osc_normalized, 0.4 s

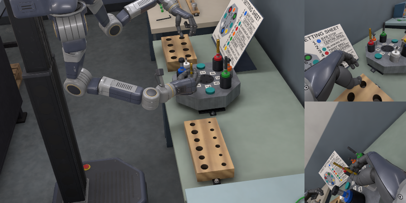R 505 -71 956, 37 93 -2, 93 -37 -5, 5, tips 15 37 125, 24 57 126, 7 58 125, -10 43 56, -22 42 51. L 541 289 952, -1 -48 -88, -90 39 -21, 30, tips 15 -25 124, 24 -69 125, 6 -69 125, -10 -40 66, -22 -39 60. Base. Camera 302 -1462 1820, 2 81 -58, 99 -8 -9

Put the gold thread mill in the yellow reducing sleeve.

[0.002, 0.001, -0.048, 0.000, 0.000, 0.000, 1.00, 0.000, 0.000, 0.000, 0.000, 0.000, 0.000, 0.000, 0.000, 0.000, 0.000, 0.000, 0.000, 0.000, 0.000, 0.000, 0.000, 0.000, 0.000, 0.000, 0.000, 0.000, 0.38, 0.000, 0.000, 0.000, 0.000, 0.000, 0.000, 0.000, 0.000, 0.000, 0.000, 0.000, 0.000, 0.000, 0.000, 0.000, 0.000, 0.000, 0.000]
